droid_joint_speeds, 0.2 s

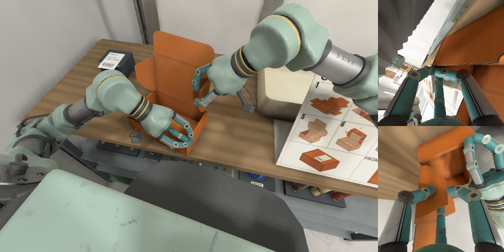R joints 83 17 -71 113 -125 89 130, 427 101 1023, 10 56 -82, -51 74 44, 29, tips 0 -24 148, 19 11 147, -19 10 146. L joints 28 50 -29 141 -125 92 107, 329 115 920, 9 -69 -72, 42 68 -60, 7, tips 0 -6 139, 4 -14 146, -9 -11 149. Torso joints 341. Base. Head 19 55. Camera 90 24 1364, 54 18 -82, 32 -95 0

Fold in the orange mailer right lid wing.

[0.08, 0.08, -0.08, 0.09, 0.05, -0.11, -0.56, 0.81, 0.000, 0.004, -0.005, 0.000, 0.000, 0.000, 0.000, 0.000, 0.000, 0.00, 0.00, 0.00, 0.00, 0.00, 0.00, 0.00, 1.00, 0.000, 0.000, 0.000, 0.000, 0.000, 0.000, 0.000, 0.000, 0.000, 0.000, 0.000, 0.000, 0.00, 0.00, 0.00]
